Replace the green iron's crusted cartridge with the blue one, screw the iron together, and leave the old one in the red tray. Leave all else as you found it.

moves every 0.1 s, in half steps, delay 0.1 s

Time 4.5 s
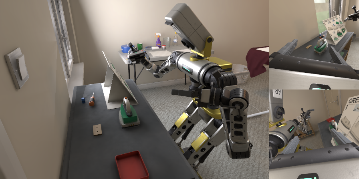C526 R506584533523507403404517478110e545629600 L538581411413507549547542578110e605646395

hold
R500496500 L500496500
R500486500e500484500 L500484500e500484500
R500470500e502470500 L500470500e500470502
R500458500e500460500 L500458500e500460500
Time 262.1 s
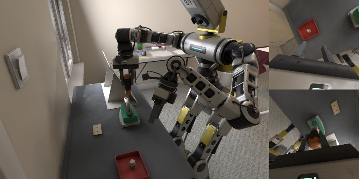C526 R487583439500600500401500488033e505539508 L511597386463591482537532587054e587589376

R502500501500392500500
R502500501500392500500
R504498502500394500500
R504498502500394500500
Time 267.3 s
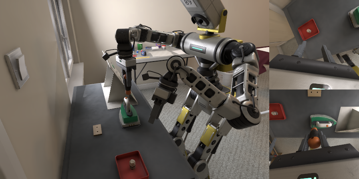C526 R486583439500600500437500578033e505537508 L511597386463591482537532587054e587589376

R503500497500392500500
R503500499500392500500
R503500499500392500500
R503500499500394500500
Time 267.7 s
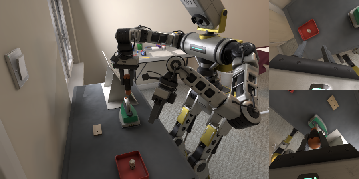C526 R487583439500600500400500508033e505538508 L511597386463591482537532587054e587589376

R502500501500394500500
R502500501498392499500
R502500501498392499500
R502498501500394500500
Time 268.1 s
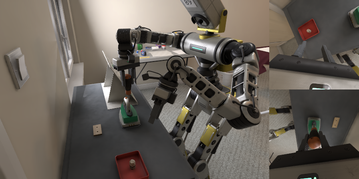C526 R487583439500600500420500441033e504539508 L511597386463591482537532587054e587589376

R502498501502394501500
R503500503500392500500
R501500503501392498500
R501502503500400500500
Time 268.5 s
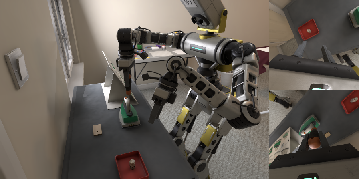C526 R488583439500600500498500400033e504541508 L511597386463591482537532587054e587589376

R502508501500438500500
R500512500500484500500
R498508499500534500500
R499508497500572500500
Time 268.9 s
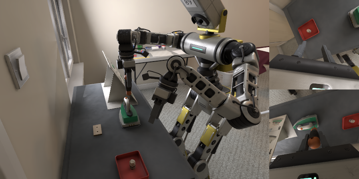C526 R488584439500600500515500401033e504541509 L512597386463591482537532587054e587589376

R499508497500596500500
R497508497500606500500
R496508498500610500500
R496508498502612501500
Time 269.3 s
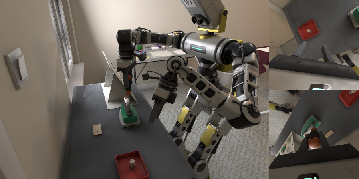C526 R488584439500600500443500418033e504541508 L512597386463591482537532587054e587589376

R496508498502612501500
R498508499500610500500
R497508501500610500500
R497508501500612500500
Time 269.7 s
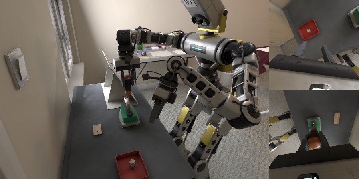C526 R487584439499600500401499486033e504540508 L512597386463591482537532587054e587589376

R497508501501612498500e502492501
R497508501501612498500
R499508502501612498500
R499508502501610498500
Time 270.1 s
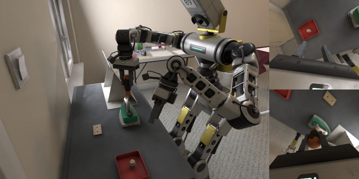C526 R487584439500600500423500564033e505538508 L512597386463591482537532587054e587589376

R499508502501610498500
R499508502501612498500
R502508501500612500500
R502508501500612500500
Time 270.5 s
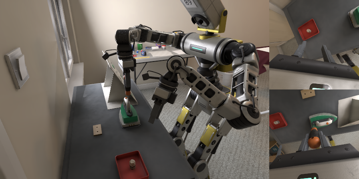C526 R486584440499600500495500600033e505537509 L512597386463591482537532587054e587589376

R502508501500612500500
R502508501498612499500
R502508501498610499500
R502508501498610499500
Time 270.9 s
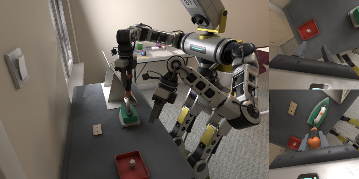C526 R487584440499600500570500571033e505535509 L512597386463591482537532587054e587589376

R503508499500612500500
R501508498500604500500
R501508498498566499500
hold
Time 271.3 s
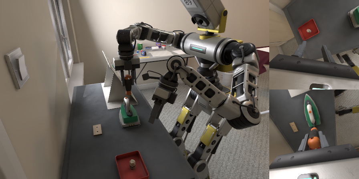C526 R487585440499600500599501511033e505534510 L512597386463591482537532587054e587589376

hold
hold
R500494500
R500488500501494498500
R498488499501456498500
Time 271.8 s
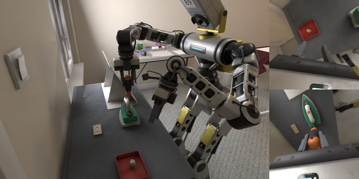C526 R487584440500600500599500511033e505534510 L511597386463591482537532587054e587589376

R498494499500416500500
R497500501499396502500
R498500499499394502500
R498500499500394500500
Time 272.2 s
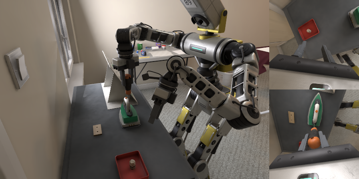C526 R487583440500600500568500574033e505535509 L511597386463591482537532587054e587589376

R497500497500392500500
R497500497500392500500
R499500497500394500500
R501500498500394500500
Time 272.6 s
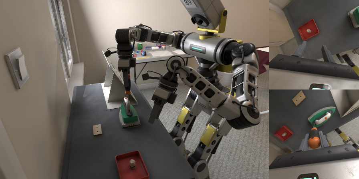C526 R486583439500600500503500600033e505536509 L511597386463591482537532587054e587589376

R501500498500392500500
R502500496500392500500
R502498496498394499500
R501498498498394499500
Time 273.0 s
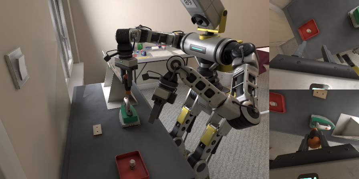C526 R487583439500600500423500563033e505538508 L511597385463591482537532587054e587589376

R502500501500392500500
R503500499500392500500
R503500499500392500500
R503500499500394500500
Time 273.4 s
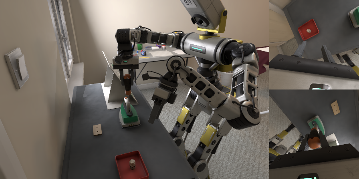C526 R487583439500600500401500487033e505539508 L511597386463591482537532587054e587589376

R502500501500394500500
R502500501500392500500
R504500502500392500500
R503500503500394500500
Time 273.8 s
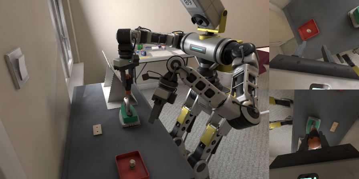C526 R488583439500600500434500425033e504540508 L511597386463591482537532587054e587589376

R501500503500394500500
R501500503501392498500
R501500503501400498500
R500506500500438500500
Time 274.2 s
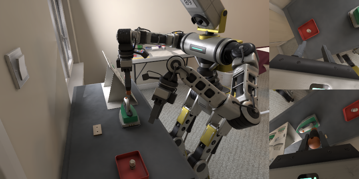C526 R488584439500600500517500401033e504541508 L511597386463591482537532587054e587589376

R500512500499484502500
R500510500500534500500
R501504498501570498500
R500504496501594498500
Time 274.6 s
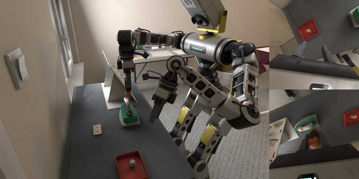C526 R488585439500600500499500400033e504542508 L511597386463591482537532587054e587589376

R499502497500604500500
R499502497500608500500
R499502497498610499500
R499502497500610500500
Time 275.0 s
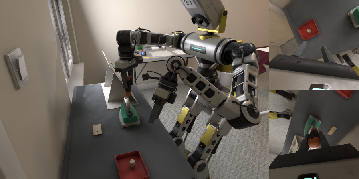C526 R487585439500600501427500432033e504541508 L512597386463591482537532587054e587589376

R499502497500610500500e503490503
R498502499500610500500
R498502499498608499500
R497502501498608499500
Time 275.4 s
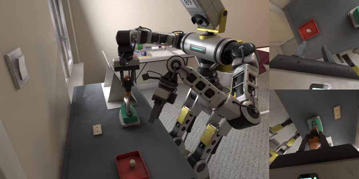C526 R487585439500600501400500508033e505539508 L512597386463591482537532587054e587589376

R497502501500610500500
R497502501500610500500
R497502501500608500500
R499502502500608500500
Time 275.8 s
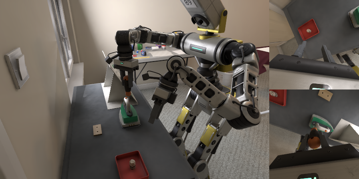C526 R487585439500600500438500579033e505539508 L512597386463591482537532587054e587589376

R499502502502610501500
R499502502502610501500
R499502502500610500500
R501502503500608500500
